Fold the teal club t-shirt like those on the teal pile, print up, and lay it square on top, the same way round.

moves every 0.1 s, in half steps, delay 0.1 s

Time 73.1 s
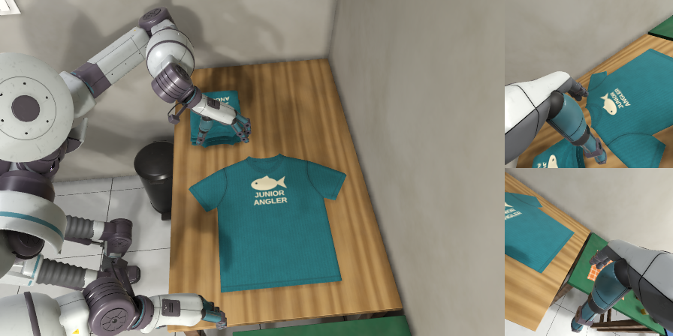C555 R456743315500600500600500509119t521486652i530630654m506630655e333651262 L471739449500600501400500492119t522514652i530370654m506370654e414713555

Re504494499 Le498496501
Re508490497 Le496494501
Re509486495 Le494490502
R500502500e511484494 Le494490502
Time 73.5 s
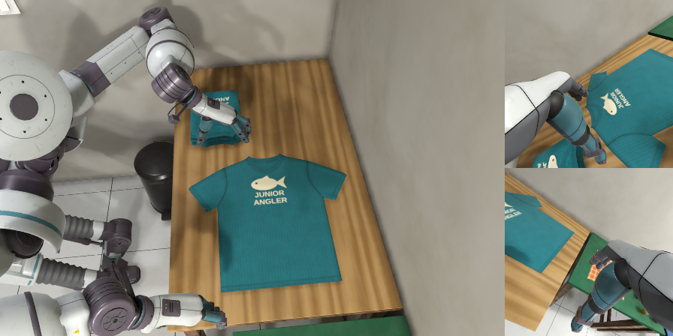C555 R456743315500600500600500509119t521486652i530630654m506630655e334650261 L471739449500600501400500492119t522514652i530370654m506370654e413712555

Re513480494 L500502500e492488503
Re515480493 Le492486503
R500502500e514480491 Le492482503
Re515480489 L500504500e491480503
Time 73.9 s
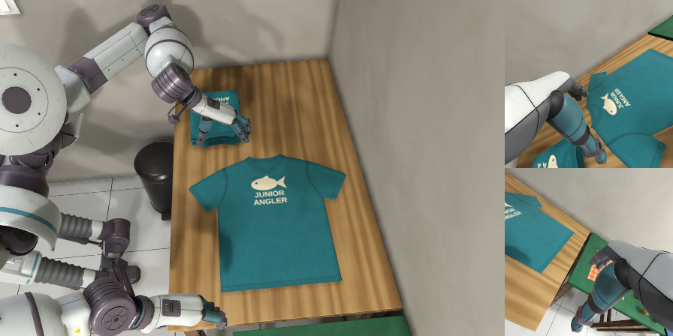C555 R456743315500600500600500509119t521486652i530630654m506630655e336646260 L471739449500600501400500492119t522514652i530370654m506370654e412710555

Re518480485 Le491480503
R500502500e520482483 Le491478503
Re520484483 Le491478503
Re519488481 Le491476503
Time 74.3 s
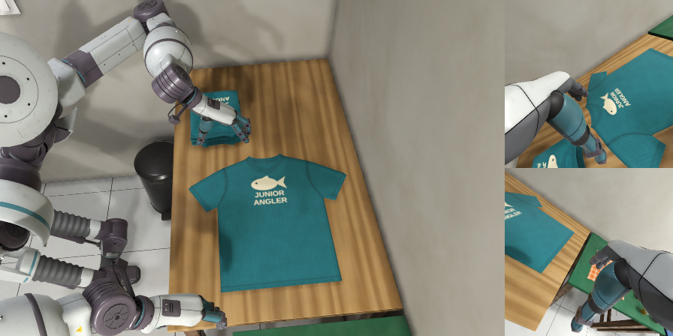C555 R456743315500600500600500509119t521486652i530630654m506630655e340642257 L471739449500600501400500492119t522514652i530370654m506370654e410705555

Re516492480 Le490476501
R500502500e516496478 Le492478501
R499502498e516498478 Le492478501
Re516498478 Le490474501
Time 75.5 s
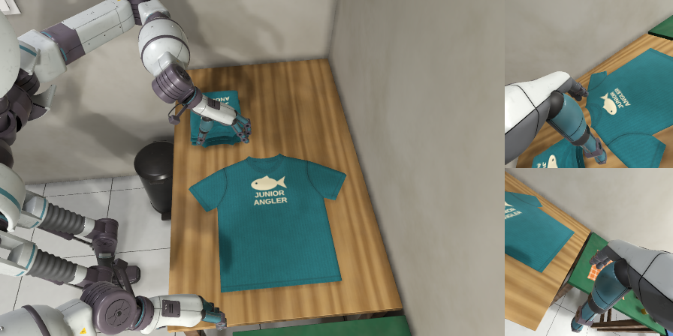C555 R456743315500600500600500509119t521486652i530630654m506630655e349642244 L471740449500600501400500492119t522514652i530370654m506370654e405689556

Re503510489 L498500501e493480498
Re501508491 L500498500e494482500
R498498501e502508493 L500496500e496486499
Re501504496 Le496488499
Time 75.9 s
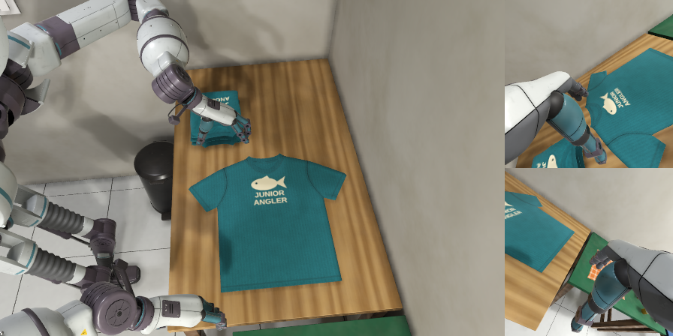C555 R456743315500600500600500509119t521486652i530630654m506630655e349644241 L471740449500600501400500492119t522514652i530370654m506370654e403684555

R500498500
hold
hold
hold
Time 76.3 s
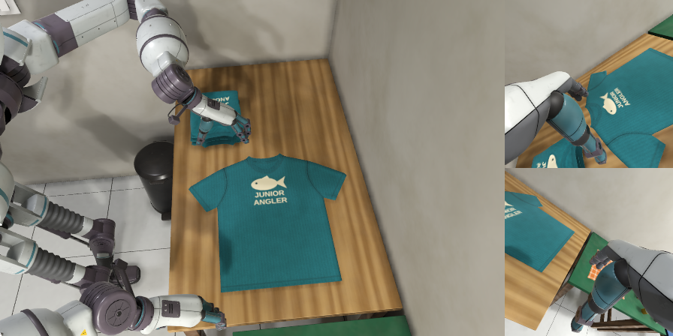C555 R456743315500600500600500509119t521486652i530630654m506630655e350645241 L471740449499600501400500492119t522514652i530370654m506370654e403683555

hold
R503498501 L503498501
R515498508t500503501i500497501m500496500 L512500504t500497501i500503501m500504500
R528500516t500507501i500493501m500493500 L523502507t500493501i500507501m500507500
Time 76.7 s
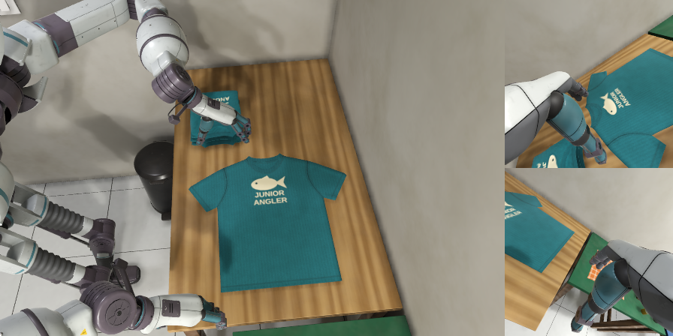C555 R456743315500600500600500509119t521486652i530630654m506630655e350645241 L471739449500600501400500492119t522514652i530370654m506370654e403683555

R539502523t500510501i500490501m500490500 L530504507t500490501i500510501m500510500
R544504525t500511500i500490500m500490500 L532506508t500489500i500510500m500511500
R541504522500502500500t500510500i500491500m500489500 L530506509t500490500i500509500m500511500e503496497
R534504518t500510500i500490500m500489500 L528504508t500490500i500510500m500511500
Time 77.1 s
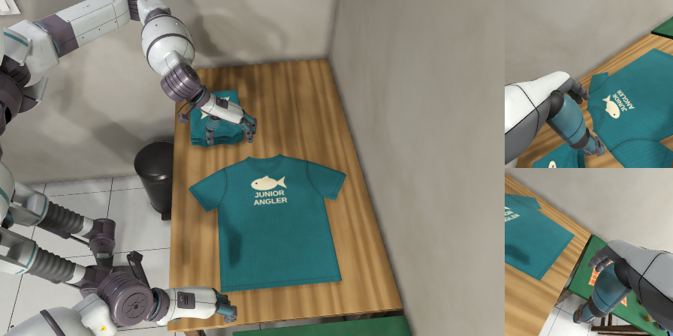C555 R464743319500600500600500509098t522499653i530617655m506618654e354665238 L477741451499600501400499492098t522501653i530383655m506382654e403684555

R529502518t500510500i500490500m500489500 L525502506t500490500i500510500m500510500
R532504521t500511500i500490500m500489500 L524506509t500489500i500510500m500510500
R546506529t500511500i500490500m500489500 L534510512t500489500i500510500m500511500
R558510535t500511500i500489500m500489500 L544516513t500489500i500511500m500511500
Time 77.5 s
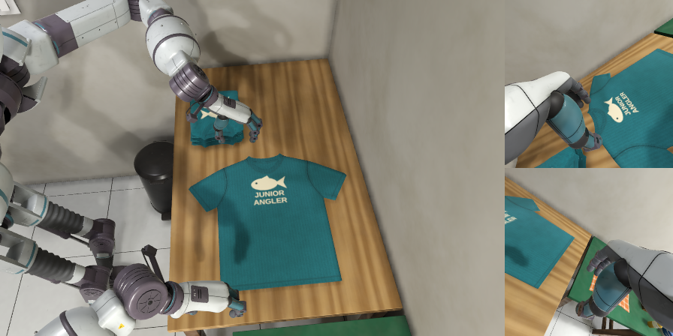C555 R471744323500600500600500508072t521512653i530604655m506604654e359696241 L482742452499600501400500492072t522488653i530396655m506396654e404683554

R568514541t500510500i500490500m500495500 L553520514t500490500i500510500m500506500
R573516541t500502500i500495500m500495500 L556522515t500498500i500505500m500505500e509504491
R573518541t500502500i500497500m500496500 L554522516t500498500i500503500m500504500e509506491
R571520542t500498500m500499500 L554524516499498498500t500502500m499500500e511506490
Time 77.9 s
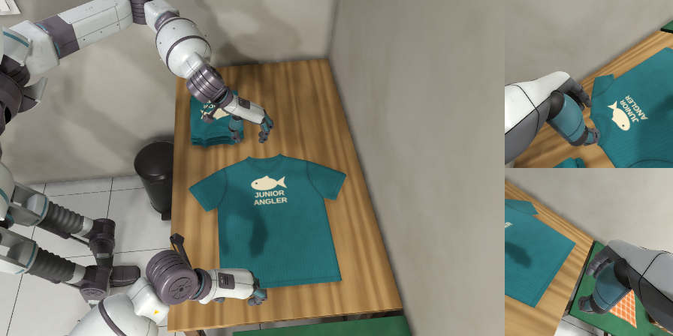C555 R485747331500600500600500508053t521521653i530594655m506595655e373718252 L493746455499600501400499492053t522479653i530406655m506405654e406685552

R569524542500500500500t500508499i500493499m500498499 L551530515t500493499i500507499m500502499e513512487
R570526540t500501500i500499500m500499500 L553530514t499500500i500501500m500501500e513512487
R571528537t500501500i500500499m500499500 L551532513t500498500i500500499m500501500e512514485
R568532539t500499500i500503500 L549536513499500498500i500497500e512518485
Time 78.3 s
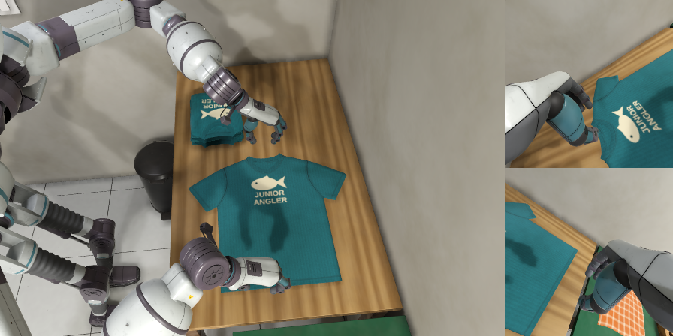C555 R500751339499600500600501508047t522524653i530590655m506593654e388729264 L504752458499600500400499491048t522477653i530410655m506407654e409687549

R567530537 L547534514t500499500e512516485
R563534536 L544538513e512518485
R561534532 L542536511e512516485
R560536528 L539536510
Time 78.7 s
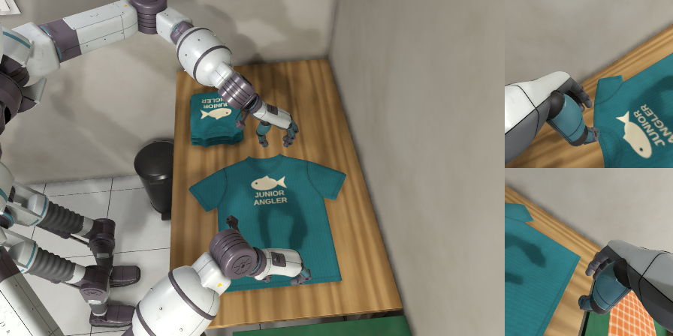C555 R514758347499600500600501508048t522523653i530592654m506593654e399735275 L514759461499600500400499491049t522477653i530408654m506407654e412690546

R556536528499500498500 L537538509
R553534527 L534540508
R548538524 L530542509
R543546522 L528542508
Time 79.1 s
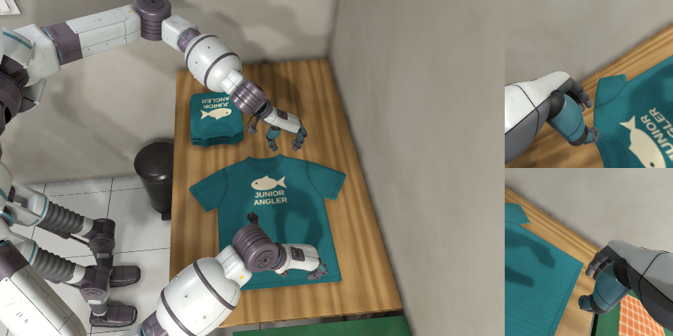C555 R525765353499600500600501509048t522523653i530592654m506593654e407739285 L521768462499600500400499491049t522477653i530408654m506407654e414694542

R538548519 L525542506e509514484
R535550516 L523540505
R530548513 L518538504
R525548513 L514538504
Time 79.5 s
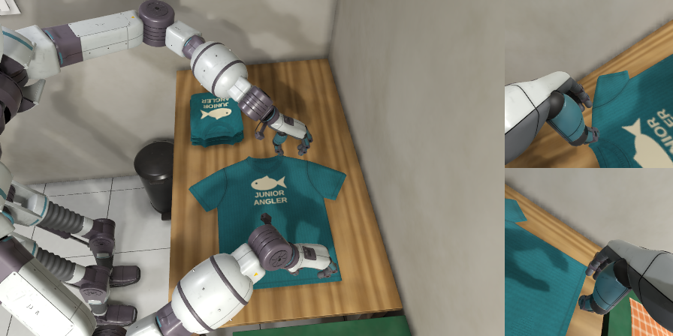C555 R533775357499600500600501508048t522523653i530592654m506593654e411742293 L527776464500600500400500492049t522477653i530408654m506407654e416697539

R523540511 L514532504
R518534509 L511526503
R510520505 L506516500
hold
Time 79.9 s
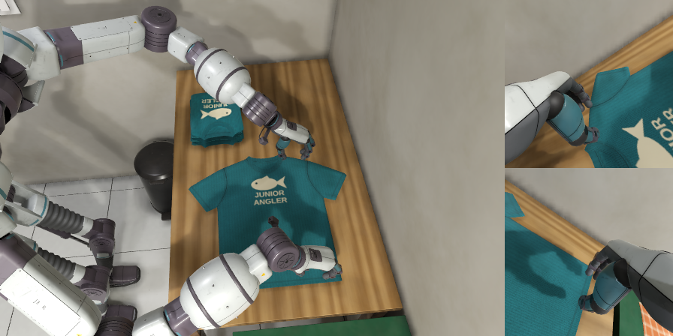C555 R538783359500600500600500508048t522523653i530592654m506593654e413744299 L529783464500600500400500491049t522477653i530408654m506407654e417701536

L500498500
hold
hold
R502504499 L500506500
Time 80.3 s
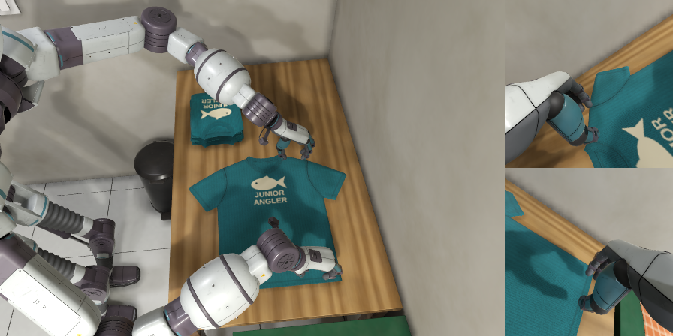C555 R538783359500600500600500508048t522523653i530592654m506593654e413745299 L529783464500600500400500491049t522477653i530408654m506407654e417702536

R502510499 L500512500499500498500
R501516502499500498500 L500516500
R501520502 L498518501501500497500
R500520500501500496500 L497520499501500497500e499506498
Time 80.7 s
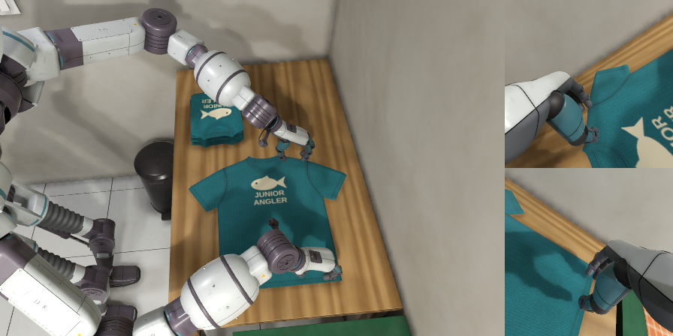C555 R538785359501600500600499508048t522523653i530592654m506593654e413745299 L529785464501600500400501491049t522477653i530408654m506407654e417703536

R500520500 L497524499501500496500e499506498
R500518500 L500520500e497508499
R501516502499500498500 L500516500
L500510500
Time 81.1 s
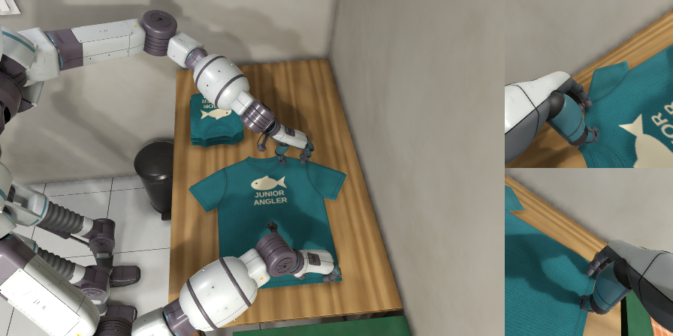C555 R539789359502600500600498508048t522523653i530592654m506593654e411747300 L529789464503600500400503491049t522477653i530408654m506407654e417704536

hold
hold
hold
R500504500 L500502500
L500504500
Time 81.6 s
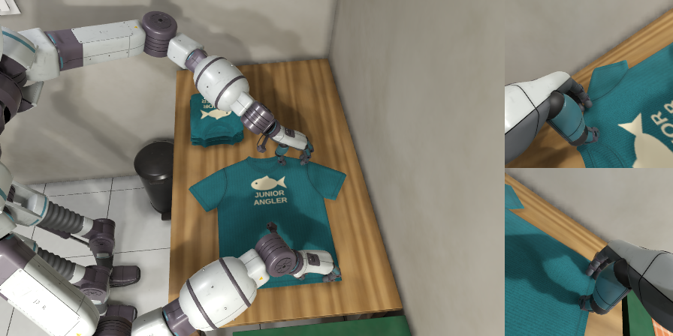C555 R539790359503600500600497508048t521523653i530592654m506593654e411748300 L529790464503600500400503491049t522477653i530408654m506407654e417705535

R500506500 L500506500
R500508500 L500506500
hold
Rt500500501
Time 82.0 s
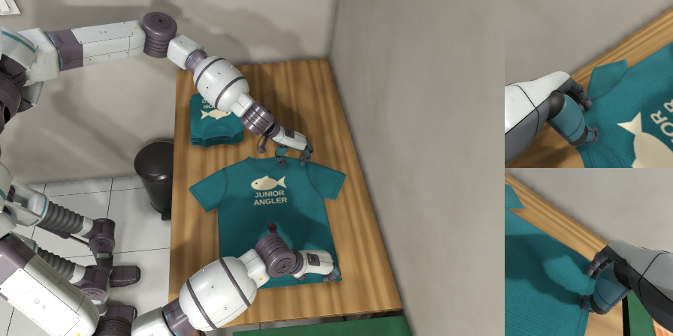C555 R539790359503600500600497508048t521524653i530592654m506593654e411748300 L529791464503600500400503491049t522477653i530408654m506407654e417706535

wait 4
Rm500500501 L503502501
hold
hold
hold
R500506500t500504500i500497500m500496500 Lt500497500i500503500m500503500
R500504500t500506499i500495500m500494499 L502504499t500495500i500505500m500505500
Rm500494499
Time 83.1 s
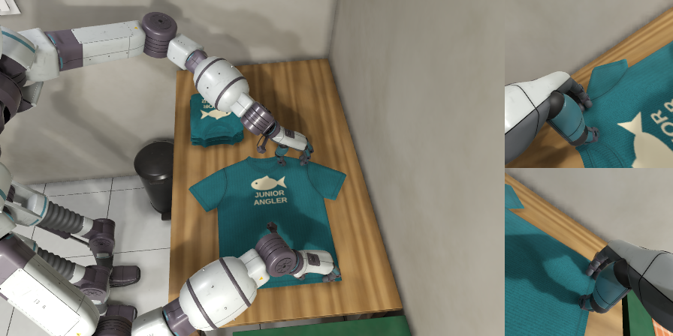C555 R538790359503600500600497508047t521524654i530592654m506592655e411748300 L529791464503600500400503491048t522476653i530408654m506408654e417706535

Rt500505500i500495500m500495500 Lt500496500i500504500m500505500
Ri500495500m500496500 Lt500496500i500504500m500505500
Rt500503500m500495500 Lt500496500i500504500m500505500
Rt500505500i500495500m500495500 Lt500496500i500505500m500505500
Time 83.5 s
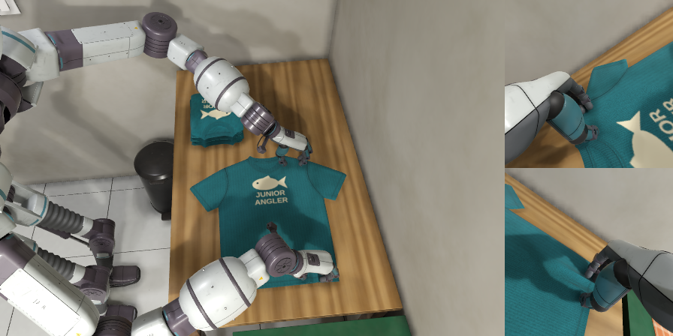C555 R538790359503600500600497508035t521529653i530585655m506585654e411748300 L529792464503600500400503491037t522472653i530414654m506414654e417706535

Rt500505500i500495500m500495500 Lt500495500i500504500m500505500
Rt500505500i500495500m500495500 Lt500495500i500505500m500505500
Rt500505500i500495500m500495500 Lt500495500i500505500m500505500
Rt500506500i500495500m500495500 Lt500495500i500505500m500505500
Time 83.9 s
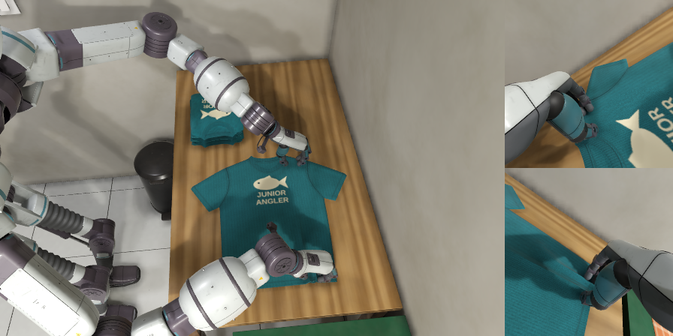C555 R538790359503600500600497508025t521533654i530579655m506578654e411748300 L529792464503600500400503491027t522468653i530420655m506421654e417706535

Rt500506500i500495500m500495500 Lt500495500i500505500m500505500
Rt500506500i500495500m500495500 Lt500494500i500505500m500505500
Rt500506500i500495500m500495500 Lt500494500i500505500m500505500
Rt500506500i500494500m500495500 Lt500494500i500505500m500505500
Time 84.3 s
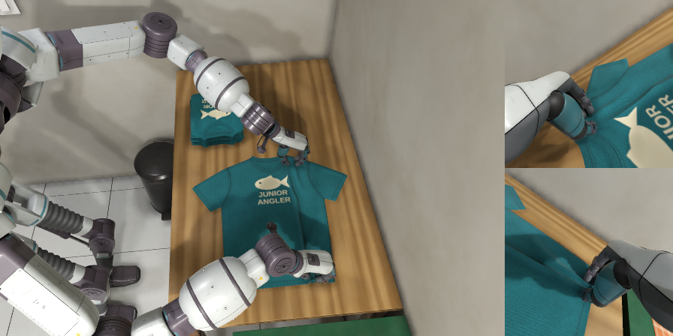C555 R538790359503600500600497508013t521539654i530574655m506572654e411748300 L529792464503600500400503491016t522463654i530426655m506427654e417706535

Rt500507500i500494500m500495500 Lt500494500i500505500m500505500
Rt500507500i500494500m500495500 Lt499494500i500506500m500505500
Rt500507499i500493499m500495500 Lt499493500i500506500m500505500
Rt500509499i500492499m500494500 Lt500492499i500507499m500505500
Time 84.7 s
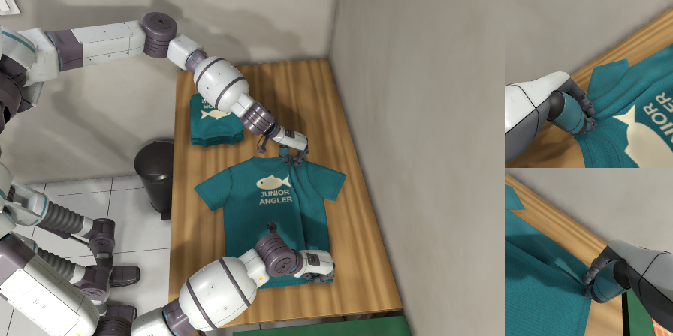C555 R538790359503600500600497508002t522545654i530568656m506566655e411748300 L529791464503600500400503491004t522457654i530432655m506433655e417706535

Rt500511497i500492498m500497499 Lt500492499i500506499m500505500
Rt502527490i499483493m500492495 Lt500496499i500503499m500502499
Rt504540482i498474488m501487493 Lt502481494i499512496m501506497
Rt505543479i498471486m501486492 Lt504467487i499521491m501511494
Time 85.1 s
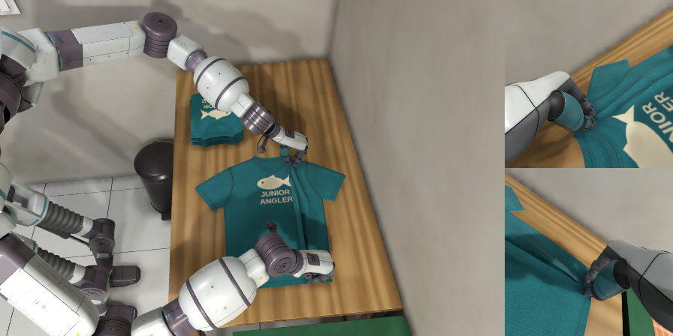C555 R538790359503600500600497508000t522547655i530565656m506564655e411748300 L529791464503600500400503491000t521454655i530436655m505437655e417706535

Lt506457480i498527487m501515493
Rt504542480m502490494 Li499526487m501514493
Lt506458480
hold
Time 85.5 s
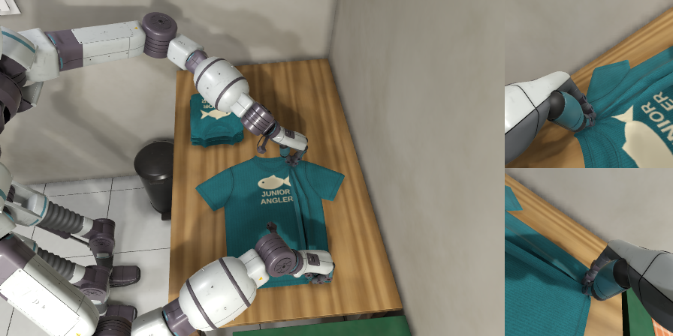C555 R538790359503600500600497508000t522549654i531565656m504559652e411748300 L529792464503600500400503491000t520449653i530441654m503440654e417706535

hold
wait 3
R501496497 L501494502
R501486497 L501484502
R502474499e505488490 L503472501
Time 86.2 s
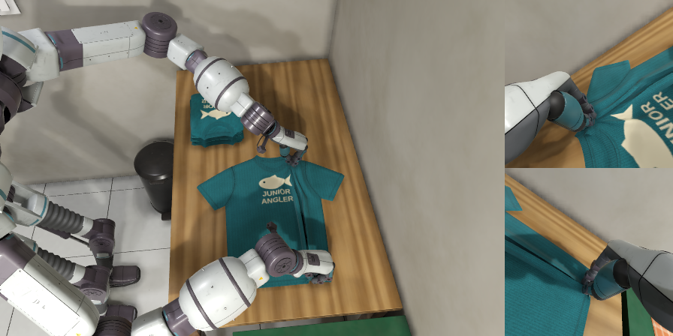C555 R539789359503600500600497508000t522549654i531566656m504559652e411748300 L529791464503600500400503491000t520449653i530440654m503440654e417706535

R500466500 L500464500
R499460498 L499460498e501478508
R499456498 L500458500e501474508
R502454499 L501456502e501476508
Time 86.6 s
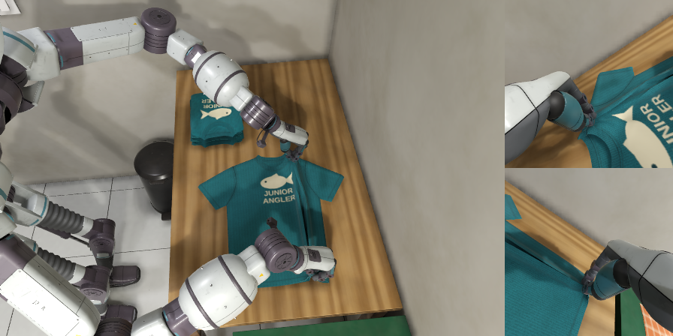C555 R538782359503600500600497508000t522549654i531566656m504559652e412745298 L529784464503600500400503491000t520449653i530440654m503440654e416703537

R502456499 L501454502500500500500e499478509
R500456500 L498456501e499478509
R500456500 L501454502
R500460500 L500460500
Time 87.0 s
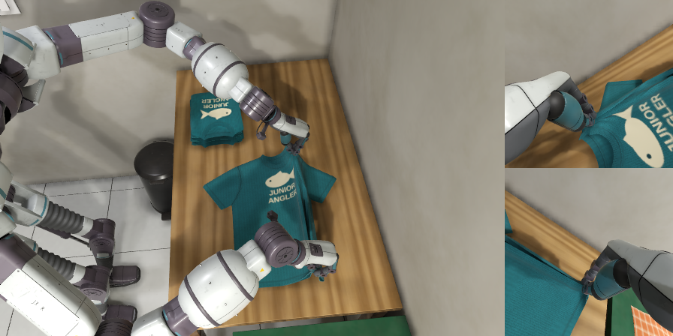C555 R539772359503600500600497508000t522549654i531566656m504559652e414742297 L529774465504600500400504491000t520449653i530440654m503440654e416698539

R500464500 L500464500
R502470499 L500470500
R502474499 L501476502
L500488500
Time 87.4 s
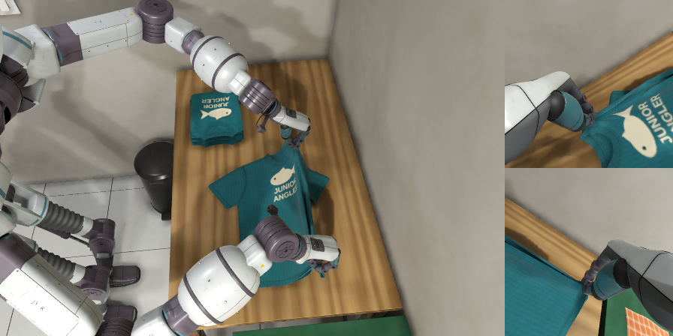C555 R539765359503600500600497508000t522549654i531566656m504559652e416739296 L529766465504600500400504491000t520449653i530440654m503440654e416695540

hold
hold
R500500500
hold
hold
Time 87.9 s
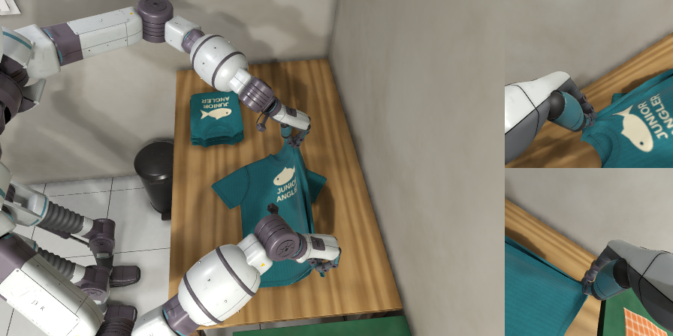C555 R539764359503600500600497508000t522549654i531566656m504559652e416739296 L529766465503600500400503491000t520449653i530440654m503440654e416694540

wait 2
R500490500 L500488500
R500478500 L500478500
R502466499 L501466502e501480504
R502464499 L501464502e501478504
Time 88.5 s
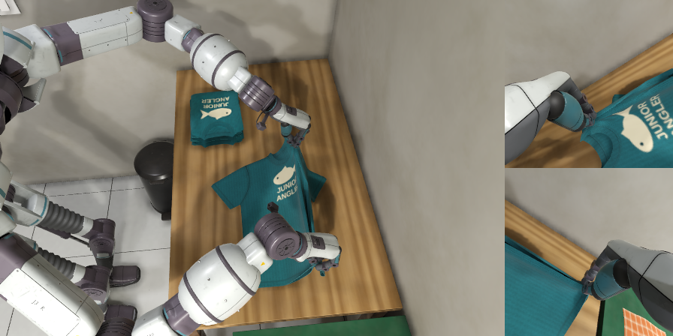C555 R539762359503600500600497508000t522549654i531566656m504559652e417738296 L529764465503600500400503492000t520449653i530440654m503440654e416694540

R502458499 L503456501e501476504
R502454499 L502456499e501478504
R504452499 L504452501e503478501
R506448500 L504448501e503476501
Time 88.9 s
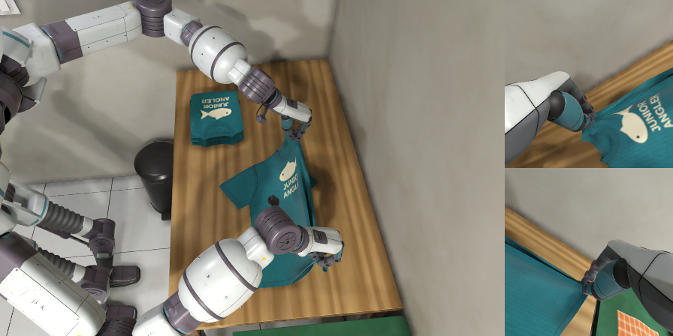C555 R539754359503600500600497508000t522549654i531566656m504559652e419735296 L529756465504600500400504492000t520449653i530440654m503440654e416689541

R509442501 L507442502e503474501
R507444502 L507442502e503474501
R509440501 L509440501e506474498
R511438501 L511440501e505472496
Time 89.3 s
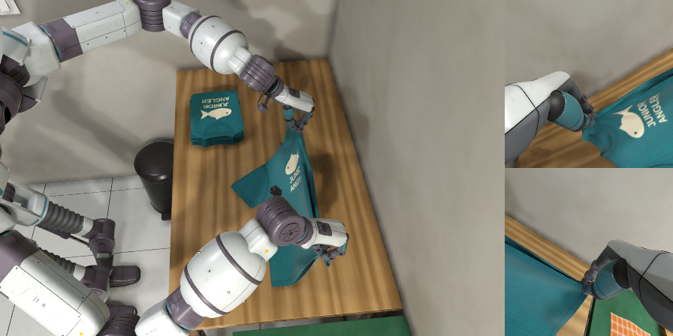C555 R540743359503600500600497508000t522549654i531566656m504559652e423731297 L531744465504600500400504491000t520449653i530440654m503440654e417684541

R511440501 L511440501e507472496
R511438501 L513438502e508472493
R511442503 L511440501e506474494
R515436501 L513436500e506472494
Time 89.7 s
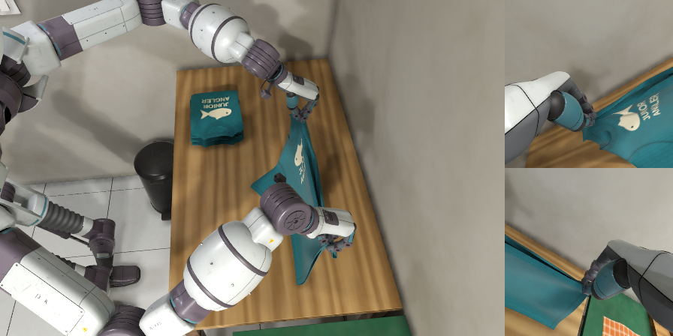C555 R542731359503600500600497508000t522549654i531566656m504559652e428725299 L533732465503600500400503491000t520449653i530440654m503440654e418678540

R517440501 L515440501e508472491
R517444501 L518444503
R522442501 L522442501
R522448503 L522446501
